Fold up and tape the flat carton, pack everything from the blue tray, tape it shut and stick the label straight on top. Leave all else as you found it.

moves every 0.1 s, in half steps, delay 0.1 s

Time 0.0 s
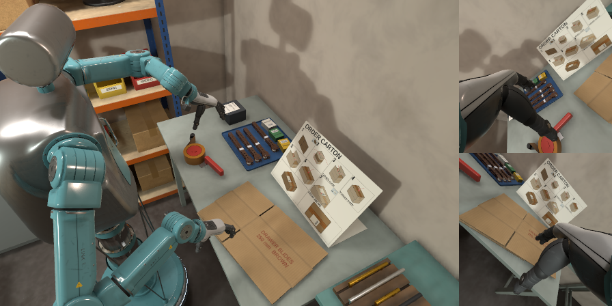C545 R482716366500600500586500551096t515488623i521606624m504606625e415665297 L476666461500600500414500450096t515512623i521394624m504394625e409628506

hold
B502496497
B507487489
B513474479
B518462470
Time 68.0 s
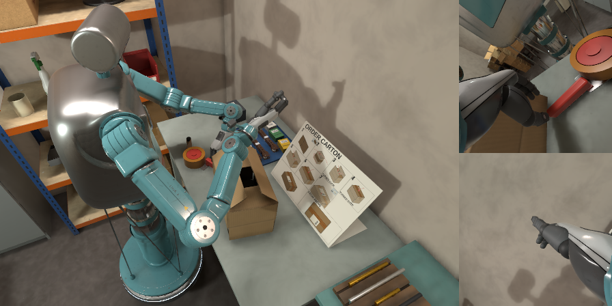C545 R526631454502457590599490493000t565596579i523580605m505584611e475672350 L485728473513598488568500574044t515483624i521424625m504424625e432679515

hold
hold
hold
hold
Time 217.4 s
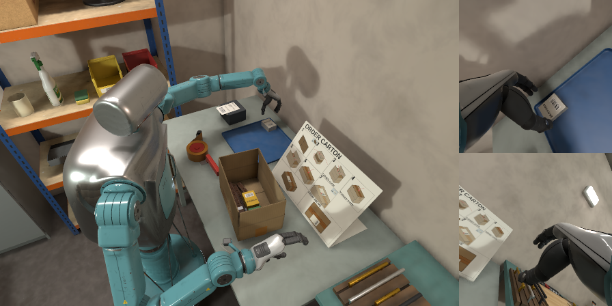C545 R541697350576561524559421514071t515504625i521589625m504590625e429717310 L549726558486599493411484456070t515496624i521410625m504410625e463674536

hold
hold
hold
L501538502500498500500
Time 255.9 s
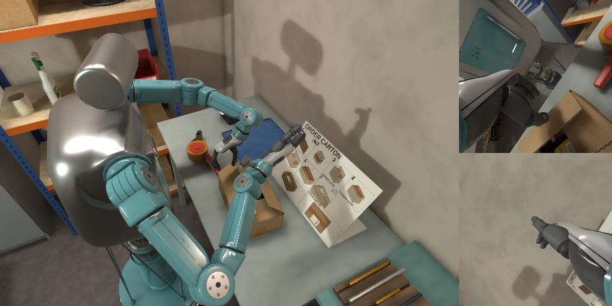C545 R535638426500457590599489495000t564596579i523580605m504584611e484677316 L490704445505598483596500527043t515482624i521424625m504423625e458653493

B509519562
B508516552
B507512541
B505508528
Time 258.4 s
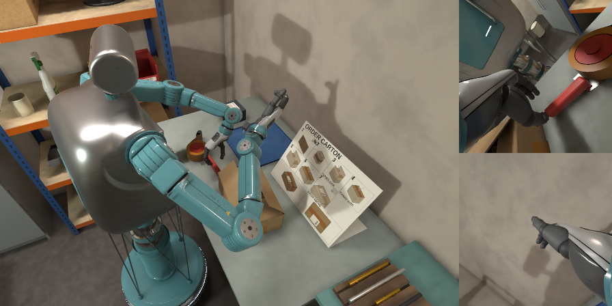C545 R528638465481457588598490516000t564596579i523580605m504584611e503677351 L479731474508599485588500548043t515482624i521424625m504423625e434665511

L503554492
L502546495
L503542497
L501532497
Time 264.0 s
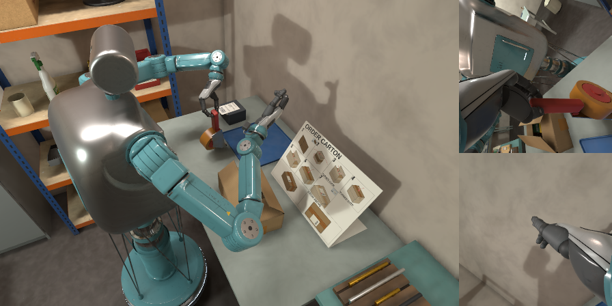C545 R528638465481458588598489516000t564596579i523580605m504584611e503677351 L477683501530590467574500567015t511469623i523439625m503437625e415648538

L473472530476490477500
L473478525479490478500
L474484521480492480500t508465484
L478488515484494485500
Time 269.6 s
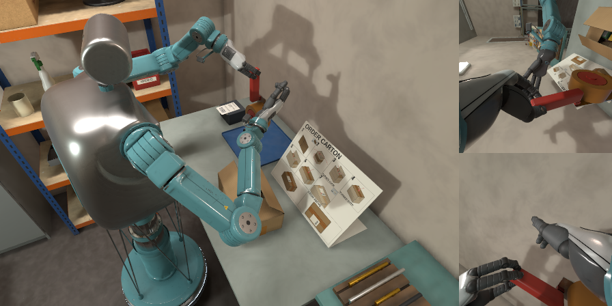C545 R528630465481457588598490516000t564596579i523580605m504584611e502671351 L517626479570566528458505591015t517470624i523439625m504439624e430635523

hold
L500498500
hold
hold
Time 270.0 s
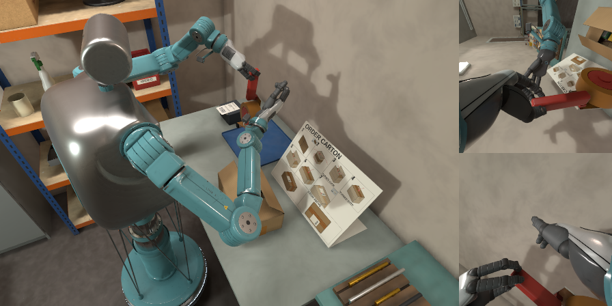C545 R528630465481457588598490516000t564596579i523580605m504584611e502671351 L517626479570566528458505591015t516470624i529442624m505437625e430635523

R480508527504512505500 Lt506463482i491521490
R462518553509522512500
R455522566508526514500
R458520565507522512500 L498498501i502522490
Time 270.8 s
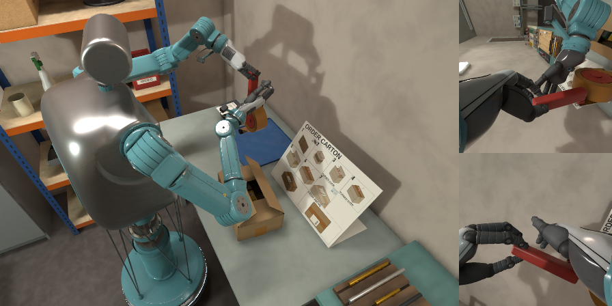C545 R518635483502451587600499497000t564596579i523578604m504582610e497684377 L517626479570566529458505591016t520469624i527440625m504438625e430635523

R486506542t497501500i499494497m500494497
R491506531t495502500i499494496m500493496
R494504517t501499500i500496499m500497500
Rt502499500i500500501
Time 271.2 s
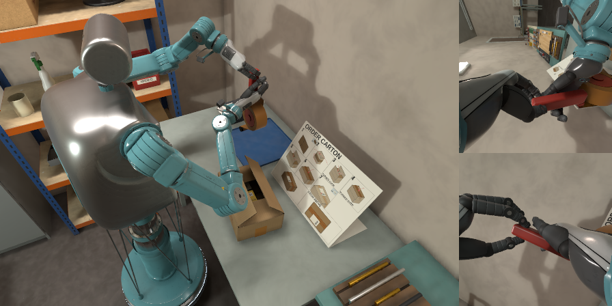C545 R515637492502451587600498497000t562597579i522570598m504572604e494686386 L517626479570566529458505591016t518469624i523439625m505438625e430635523

R498498501
Rt502499500i500494495m501493494
Rt501500500i500490491m501490490
Ri500491491m500490490
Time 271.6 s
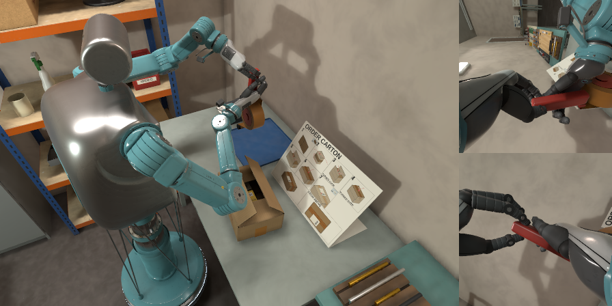C545 R515637492501451587600499497000t564596579i523568598m505570604e494686386 L517626479570566529458505591016t517469624i523440625m505437625e430635524

Ri500500501m500492489
R500500500m500493489
Rm500493489
Ri500499499m500497496
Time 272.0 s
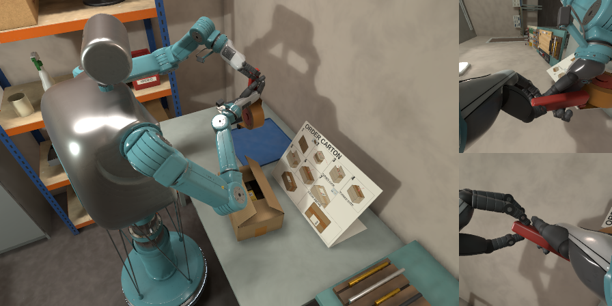C545 R515637492501451587600498498000t565596579i523562594m505558589e494686386 L517626479570566528458505591016t517469624i523440625m505437625e430635523

Ri500498498m500499499
Ri500497496m500499497
Ri500496495
Ri500495494m500498495
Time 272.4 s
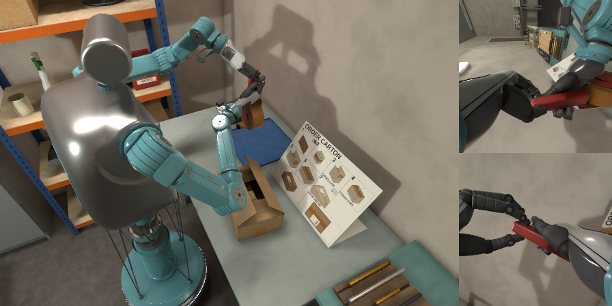C545 R515637492501451587600498498000t565596579i523561593m505554583e494686386 L517626479570566528458505591016t517469624i523440625m505437625e430635523

Ri500496495m500499496
Ri500497496m500499496
Ri500497496m500499496
R500500500500500500500m500499496
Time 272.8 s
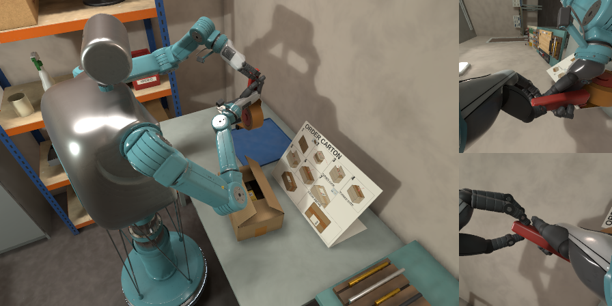C545 R515637493501451587600498498000t565596579i523557588m505553578e494686386 L517626479570566528458505591016t517469624i523440625m505437625e430635523

Ri499497495m500499496
Ri499497495m500499496
Ri499497494m500499495
Ri500497494
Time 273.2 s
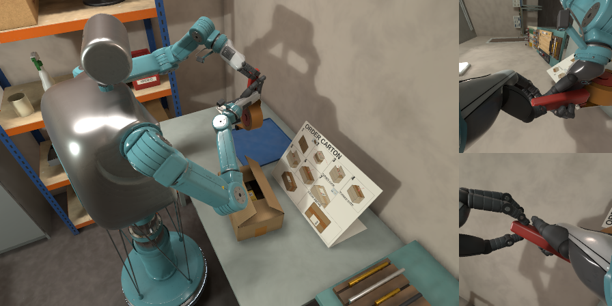C545 R515637493501451587600499498000t565596579i522554585m505551576e495686386 L517626479570566528458505591016t517469624i523440625m505437625e430635523

Rm500499494
Ri500497495 L501500502t500481494i498512496m500508497
Ri500497494m500499494 Lt499500500i500501500m500501500
Lt500501500i500499500m500499500
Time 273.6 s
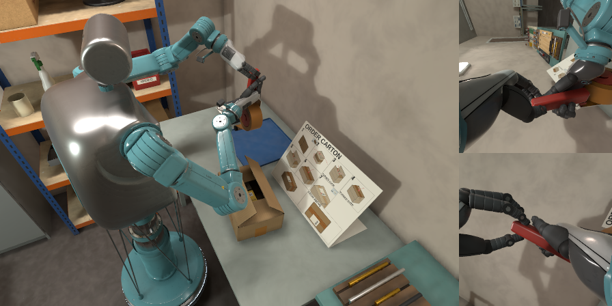C545 R515637493501451587600499498000t565596579i522552583m505549574e495686386 L517626479570566528458505591016t517470624i523439625m505437625e430635523

Rm500499494 Lt500501500i500499500m500498500
Ri500498494 Lt500501499i500498499m500498499
Ri500498494 Lt500502500i500498500m500497500
Ri500498494m500500494 Lt499508500i499491500m500492500
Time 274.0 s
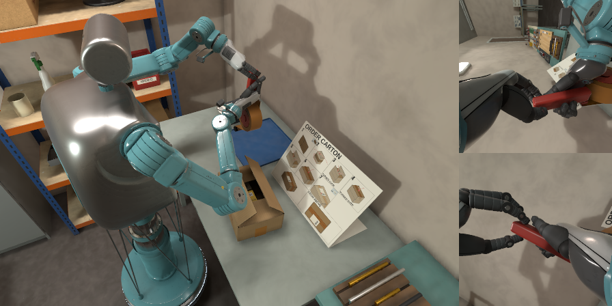C545 R515637493501451587600499498000t565596579i522550581m505548572e494686386 L517626479570566528458505591021t517472624i523437625m505435625e430635524

Ri500498495m500500495 Lt498511500i499486500m500488500
Ri500498496 Lt498508500i498489500m500492500
Li499495500
hold
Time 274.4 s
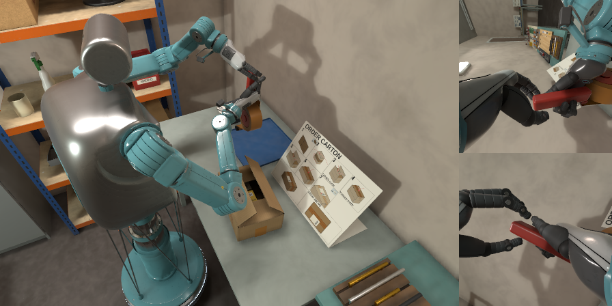C545 R515637492501451587600499498000t565596579i522548580m505547572e494686386 L517626479570566528458505591042t516482624i522425625m505424625e430635524

Rm500500495
Ri500499496 L494494496m499500500
L484482491
L471474492
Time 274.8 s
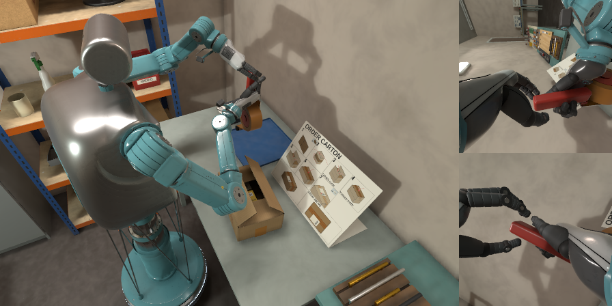C545 R515637492501451587600499498000t565596579i522548580m505547572e494686386 L516626478570566528458505591044t515483624i522424625m504424625e430635524

L460476496
R498498501 L455478500
L454480503e481480522
L464484501e481478522
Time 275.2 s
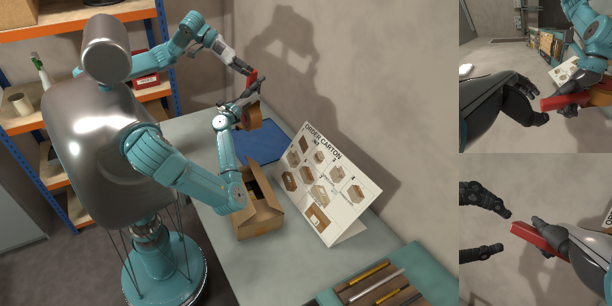C545 R515637492501451587600498498000t565596579i522548580m505547572e494686386 L508620478570566528458505591044t515483624i522424625m504424625e428633526

hold
hold
L500500500
Ri500499496
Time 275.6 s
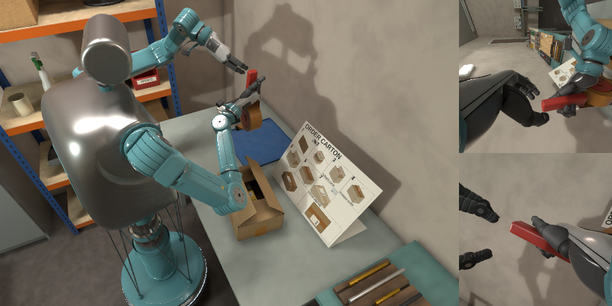C545 R515637492501451587600499498000t565596579i522548580m505547572e494687386 L505619478570566528458505591044t515483624i522424625m504424625e426630529

R502500495 L499502498499498503500t500503500i500497500m500497500
R518506469503500501500 L503518490489492511500t500508500i500491500m500491500
R538512436506502504500m500500497 L506534481477486519500t500513500i500486500m500486500
R548518411508502503500i500499495m500500496 L507544474471482524500t500513500i500488500m500488500
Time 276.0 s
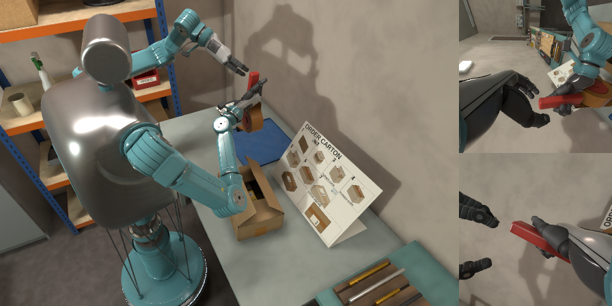C545 R517638488502449586600499497000t565596579i522548580m505547572e494687384 L504622477565571527454508589054t515488624i522418625m504418625e426631528

R549518402508502503500e502488405 L506548470471480524500t500508500
R546518401507506502500i500499494e500480404 L504550471470478522500
R546518401506508500500i500498494m501500494 L505550473470476522500
R543520400506508498500 L505550473470476522500
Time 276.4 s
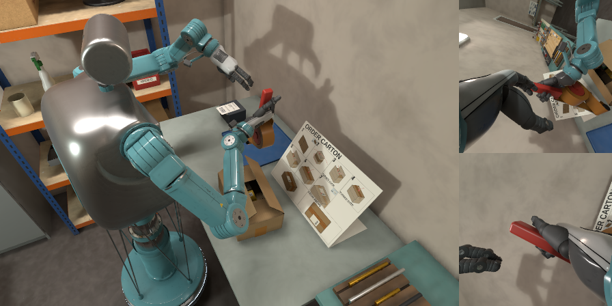C545 R528642468506444583600502494000t565596579i522547580m505546572e494685365 L505632470548586518440518578074t515498624i522409625m504409625e429636524

R543522398505510496500m500500494 L506554472471476520500
R543522398505512496500i501498494m500500493 L508556471471476520500
R541524399504512494500e493456426 L508558471470476518500
R539526400503512492500i500498494 L506558472470474518500
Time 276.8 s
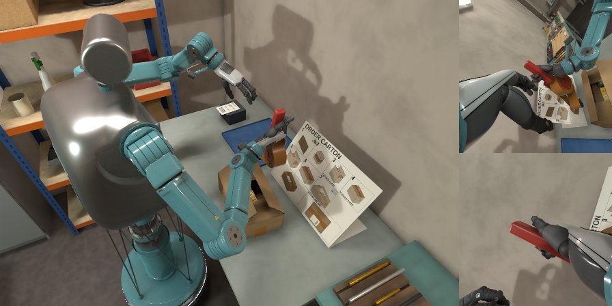C545 R537647446510440580599499487000t565596579i522546579m505545571e491679347 L506644464532594506424522561074t515498624i522409625m504409625e431643520

R538528398503512492500i500498493 L506560472470474516500
R536530397504512488500 L506562472470472516500
R534532397503510484500 L506566470469472514500
R534534397500510483500 L506566470468472512500
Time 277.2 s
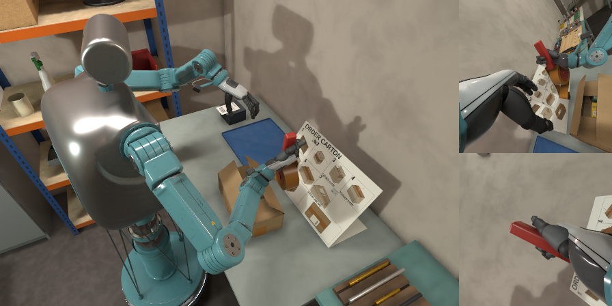C545 R545653425511438577598492480000t566596579i522545578m505545570e490669333 L507657457521597490411524539074t515498624i522409625m504409625e431653515

R531534396497508482500 L506568472468474510500
R524538395498506484500 L505570473468474510500
R516542396499504485500e498474484 L503572473467474508500
R505550400501500491500 L503572473466476506500
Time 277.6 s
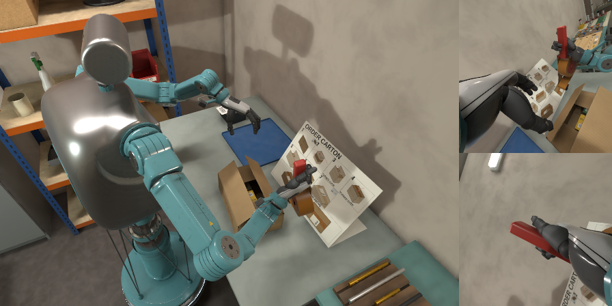C545 R550661403507437578595481476000t566596579i522545578m505545570e488661327 L508672450517594470404523515074t515498624i522409625m504409625e428666510

R495556401505498496500 L502572476464476505500
R482562406510494505500 L502574478464478505500
R469566413513492512500 L504574477463478503500
R458570422514490520500m500501493 L503572475461480504500
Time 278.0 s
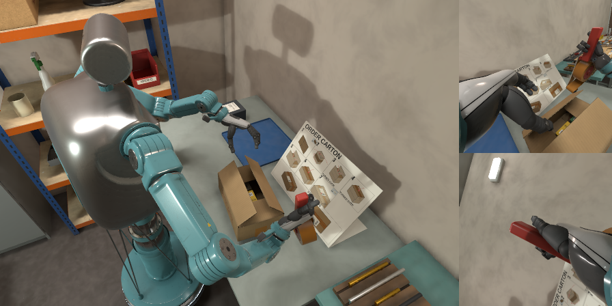C545 R548673383504434575596482479000t566596579i522545578m505545570e486660324 L509687445520584450402520493074t515498624i522409625m504409625e420681503

R451570427516490524500 L503570473461482504500e461544470
R452560437516490524500 L502564476465484505500e468530484
R458548452513492523500i500499493 L502556482472486504500e472524483
R472530470510494515500 L500538489480490503500
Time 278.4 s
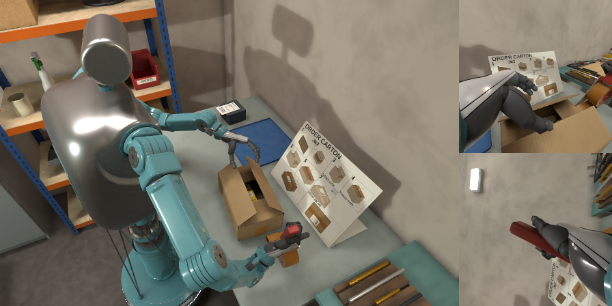C545 R539686368510427568599500486000t566596579i522544578m504545570e481663322 L510700439525569432404512477074t515498624i522409625m504409625e411690496

R483518483505498509500i500499494m501501494 L500520494489494500500
R493506492 L501508497496498500500
Ri500499495m501500495
L500500500
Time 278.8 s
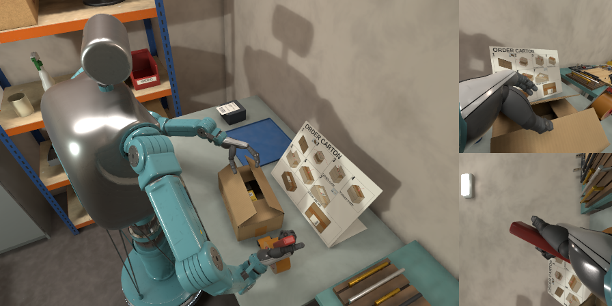C545 R536689364513426566599507487000t566596579i522544578m505544570e478663321 L511704437527564428404510472074t515498624i522409625m504409625e408693493

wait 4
R500496500 L497498499
hold
hold
hold
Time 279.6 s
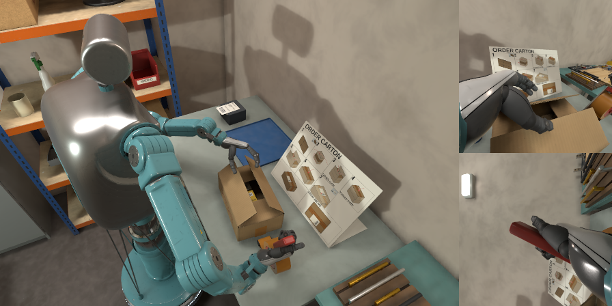C545 R536689364513426565599507487000t566596579i521544578m505544570e478663321 L510704437527564428404510472074t515498624i522409625m504409625e408693493

R501498502499504503500 L503538501
R500496506500506504500 L503572501
R500496517501506504500 L501584502
R500498528 L501576502
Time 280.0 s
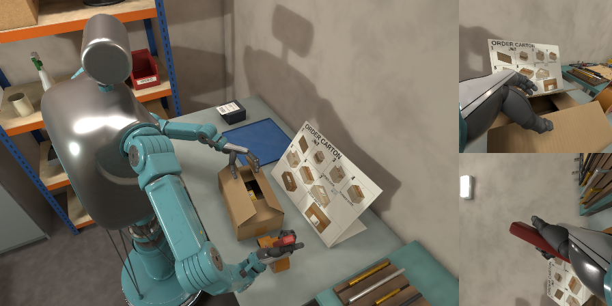C545 R536689365517426565598508485000t566596579i521544578m505544570e478663321 L511713437527564428404510472074t515498624i522409625m504408625e407694492

R498500533501502502500 L498570501
R495500532501502504500 L498562501t498500500
R494496530506504511500i501500496m500500497 L496544501
R498492529512506515500 Lt495501500
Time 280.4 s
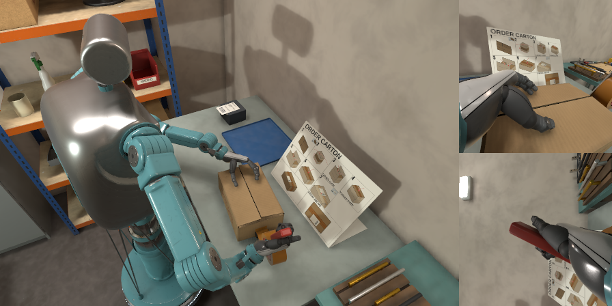C545 R535689371520425563598511482000t566596579i521544578m505544570e477665321 L511724437528563427405511472073t519497624i522409625m506409625e407694491

R500480522509506512500i500500495 Lt494502500
R497468516i500499495m500501496 Lm497499501
R499456515508500503500i500499494 L497518499t493503500
R497452516508500503500 Lt492503499m496499501
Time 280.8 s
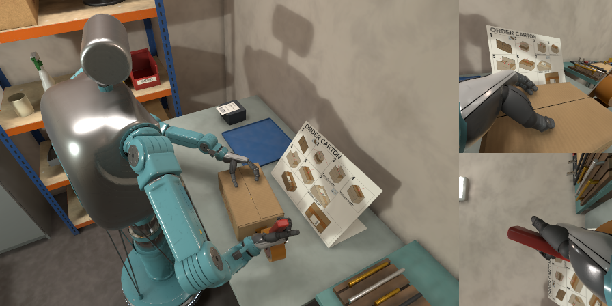C545 R535685374525427563597515479000t565596579i521541579m504543571e478661320 L511725437528563427404511473072t519496625i522409625m506409625e407694492

R496448519505500502500i501501490m501502492 Lt491504499
R494448524502500499500i501501490 Lt491504499
R492450531497500497500 Lt490504499
R491452538493500498500m501502492 Lm496498501
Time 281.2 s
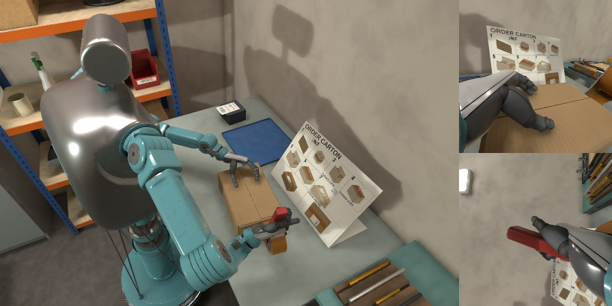C545 R534676378523430568597512479000t565596579i521541578m504542569e483651318 L511724437528563427405511472073t518497625i522409625m505409625e407694491

R484460542490498495500 Lt490504499
R479468546487498494500 Lt489504498m496497500
R480476548485498493500i501500491
R485478551483498494500 Lm497496500
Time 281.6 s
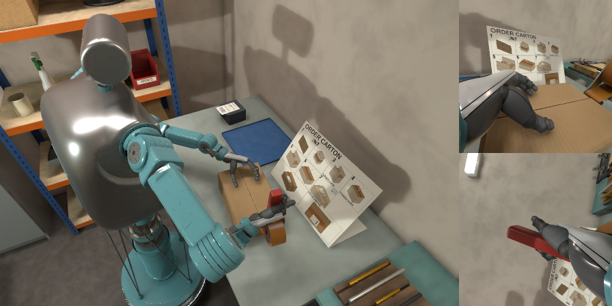C545 R530669386519440578598503479000t565596579i521541578m504542569e489642319 L511724437528563427405511472073t517497624i522409625m504409625e407694491

R486484552483496494500 Lt489505499
R486488552483498494500
R486494552480498493500 Lt488505499
R486498552478498493500
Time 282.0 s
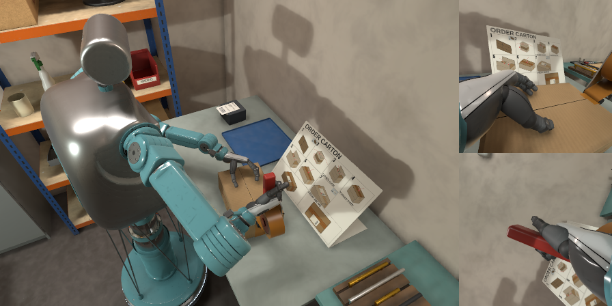C545 R527667397514453587598494481000t565596579i521540577m504542569e492638321 L511724437528562427405510472073t516497625i522409625m504409625e407694491

R486502552479498495500i501500491 Lm498496501
R488504552479500495500 Lt488506498
R486506552478500493500 Lm498495501
R486506554478500493500 Lt487506497
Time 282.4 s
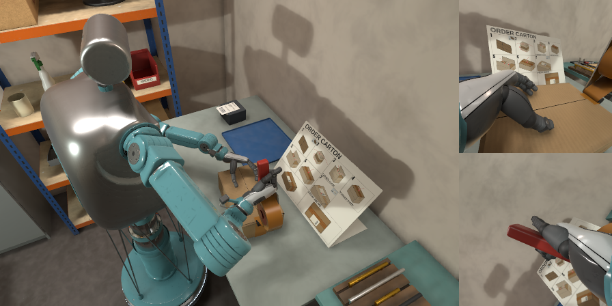C545 R524668408511469594598485483000t565596579i522540577m505542569e492638321 L511724437528562427405510472073t516497625i522409625m504409625e407694491

R485508557481500494500 Lt487507497
R486510559481500496500
R485512561483500496500 Lt487507498
R485514563486500497500e479566506 Lt487506498
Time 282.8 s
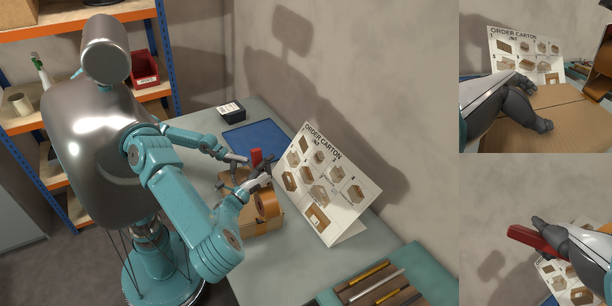C545 R520671420510484598597478487000t565596579i522540577m505542569e489645320 L511724437528563427405510472074t516498624i522409625m504408625e407694491

R484518564486500497500
R484520564486500497500 Lt486507497m498495500
R482520567487500499500
R482518567489500498500
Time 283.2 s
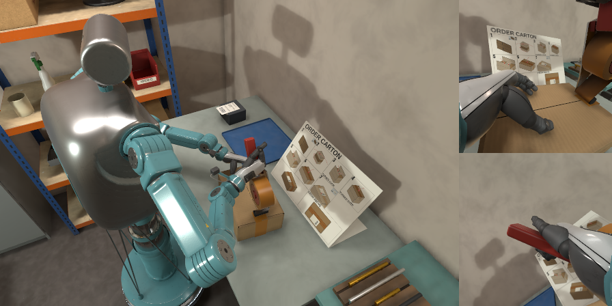C545 R517674434510496599596473490000t565596579i522540577m505542569e485659323 L511724437528562427405510472074t516498624i522409625m504407625e407694491

R481516569490500497500
R482516571490500497500 Lt486506498
R482514571493500498500 Lt486505498m499498501
R482512567495500498500 Lt486504498
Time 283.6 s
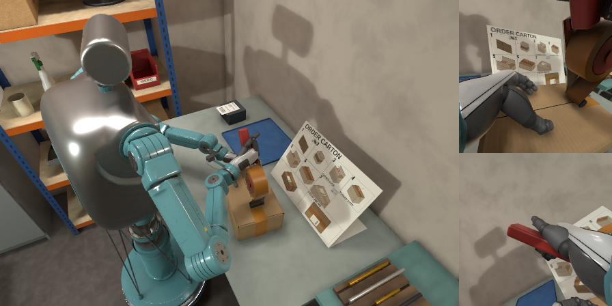C545 R512678448510506599595470492000t565596579i522540577m505542569e482674331 L511724437528562427405510472075t516498624i522409625m504406625e407694491

R488508543 Lm499498500
R497502516 Lt486504497m499499500
R503500501 Lt486503497
hold
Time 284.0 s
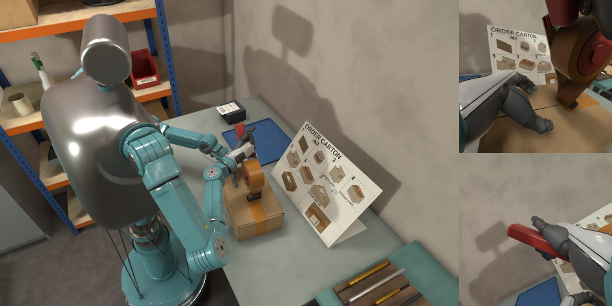C545 R510679455510509599595469493000t565596579i522540577m505542569e481682339 L511724437528562427405510472075t516498624i522409625m504406625e407694491

Lt486502498m498500500
L493506503502502499500t486501498m498501500
L489482504500502494500
L475468507494502479500m499502500
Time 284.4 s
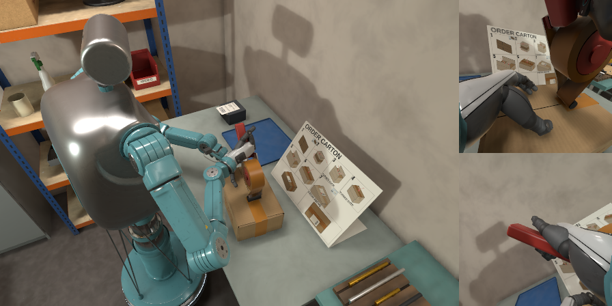C545 R510679455510509599595469493000t565596579i522540577m505542569e481682339 L511724437528562427405510472075t513497623i522409625m503406625e406695491

L456470508483500461500m501502500
L431482505481500450500t507500502
L410488500484498442500t511500503
L405502504496498444500t511499502m501500500
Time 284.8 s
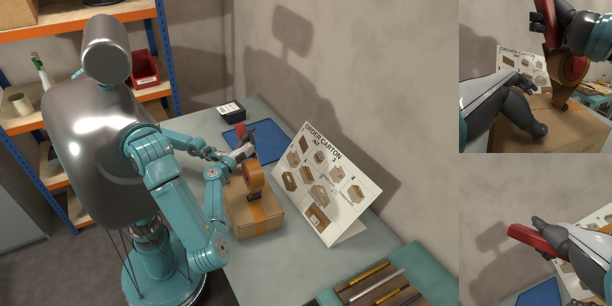C545 R510679455510509599595469493000t565596579i522540577m505542569e481682339 L500718438544545422411534469075t507499623i522409625m503408625e395698496

L411526514514498446500t506499501
L434546534528498451500
L463558550538496458500
L485562546533496468500
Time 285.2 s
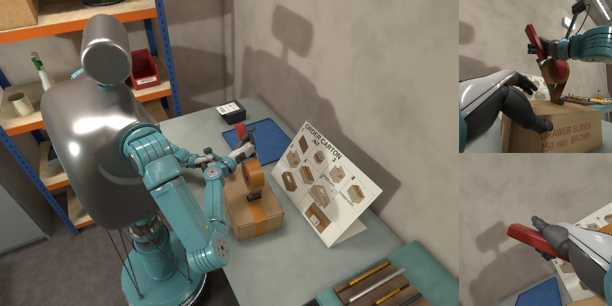C545 R510679455510509599595469493000t565596579i522540577m505542569e481682339 L485724443560535428431567475074t515498624i522409625m504408625e381700501

L497562525518500485500
L500546506
L500522500
L500510500
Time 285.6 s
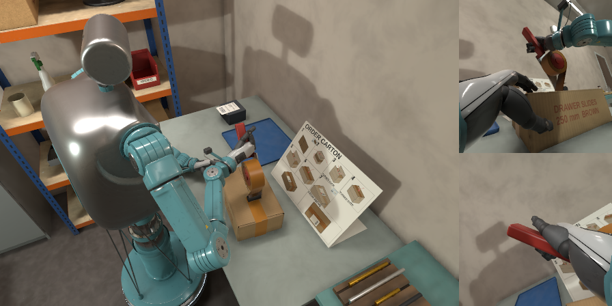C545 R510679455510509599595469493000t565596579i522540577m505542569e481682339 L484734448565536433439577482076t515498624i522409625m505406625e385699500

Lm499504500
Lm498505501
R500502506503500501500 Lm498506501
R493510533497500499500 Lm498507501
R485518561492500497500
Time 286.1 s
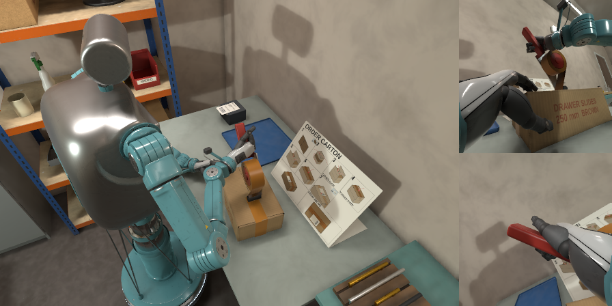C545 R510679456510509599595469493000t565596579i522540577m505542569e481682339 L484735448565536433439577483076t515498624i522409625m505404625e385699500

R480522576488500496500 Lm498508500
R479524579488500496500
R479524579488500496500 Lm497509500
R479526579488500496500
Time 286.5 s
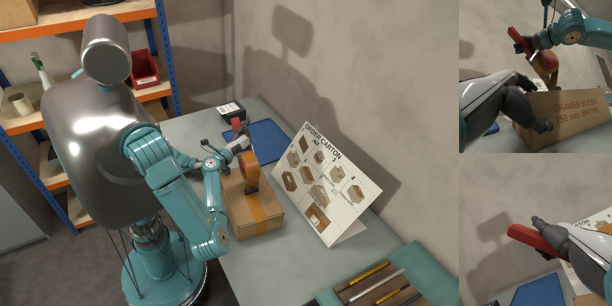C545 R506684470511519598594465497000t565596579i522540577m505542569e481690353 L484734448565536433439578483076t515498624i522409625m505405625e385699500

R478530577486500497500 Lm498509500
R480532576483500496500 Lm498510500
R482536575483500496500
R479538574483500496500 Lm498510500
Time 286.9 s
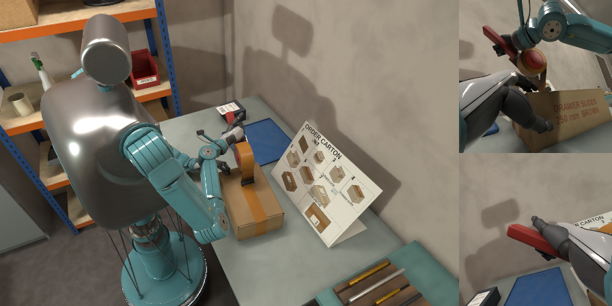C545 R502691486511532594592461502000t565596579i522540577m505542569e480695369 L484734448565536433439578483076t515498624i522409625m504406625e385699500

R478540572481500496500 Lm498511500
R480540572481500496500
R483542568483500496500 Lm498511500
R482542567483500496500 Lm498511500
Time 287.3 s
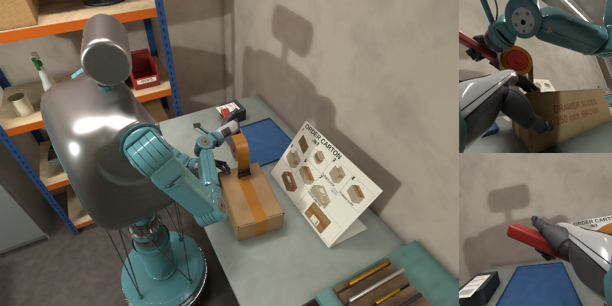C545 R497700501513546588591458508000t565596579i522540577m505542569e478697386 L484734448565536433440578483075t515498624i522409625m504406625e385699500

R485540561483500496500 Lm498511500
R485538557485500495500 Lm498512500
R489534549486500497500
R489532545486498497500
